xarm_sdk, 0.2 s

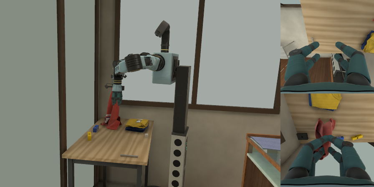R 508 -122 1172, 1 1 -100, -20 98 0, 0, tips 18 -2 131, 19 7 133, -19 8 132, -19 -9 133. L 316 287 1133, 0 1 -100, 21 -98 -1, 39, tips 19 28 131, 19 -28 131, -19 -28 131, -19 28 131. Base. Camera -302 1668 1450, 30 -94 -16, -95 -31 4
right.set_servo_cartesian([507.6, -121.7, 1171.7, 179.8, 0.4, -168.3])
right.set_gripper_position(0)
right.move_thumb(18.3, -2.2, 131.2)
right.move_index(18.6, 6.8, 132.9)
right.move_middle(-18.6, 7.9, 132.1)
right.move_ring(-18.6, -8.7, 133.1)
left.set_servo_cartesian([316.2, 286.5, 1132.7, -179.6, 0.1, 11.9])
left.set_gripper_position(300)
left.move_thumb(18.9, 27.9, 130.9)
left.move_index(18.6, -27.7, 130.7)
left.move_middle(-18.6, -28.1, 130.6)
left.move_ring(-18.6, 27.7, 130.7)
base.move(0.0, 0.0, 0.0)

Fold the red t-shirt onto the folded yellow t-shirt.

right.set_servo_cartesian([500.5, -113.6, 1204.1, 179.8, 0.3, -168.3])
right.move_thumb(18.4, 23.7, 113.4)
right.move_index(18.6, -32.9, 101.1)
right.move_middle(-18.6, -31.5, 102.5)
right.move_ring(-18.6, 33.2, 101.1)
left.set_servo_cartesian([316.0, 286.6, 1132.9, -179.6, 0.0, 11.9])
left.set_gripper_position(303)
left.move_thumb(18.9, 28.1, 130.9)
left.move_index(18.6, -28.0, 130.8)
left.move_middle(-18.6, -28.4, 130.7)
left.move_ring(-18.6, 28.0, 130.7)
